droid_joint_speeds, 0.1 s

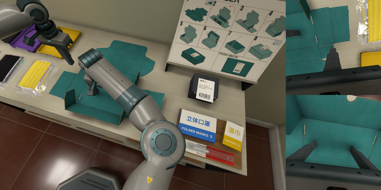R joints 93 14 -92 76 93 -89 62, 683 -26 15, 1 0 -100, -1 100 0, 128. L joints 103 21 -101 56 104 -91 34, 769 201 95, -1 -1 -100, 0 100 -1, 0. Torso joints 539. Base. Camera 446 -273 629, 42 12 -90, 29 -96 0

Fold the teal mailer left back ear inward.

[0.00, 0.00, 0.00, 0.01, 0.00, 0.00, 0.00, 0.00, -0.14, -0.05, 0.01, -0.19, -0.07, 0.08, -0.14, 1.00, 0.001, 0.000, 0.000, 0.00]
